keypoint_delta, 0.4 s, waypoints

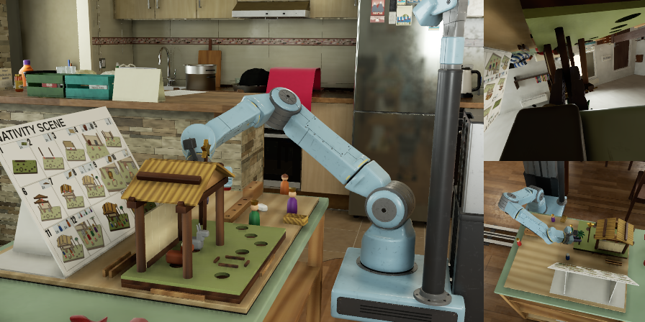R -94 353 1234, 6 49 -87, 100 0 8, 9. Base. Camera 446, 0 21 98, 100 0 0

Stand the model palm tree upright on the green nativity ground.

R500504500509500501492500499 B500500500
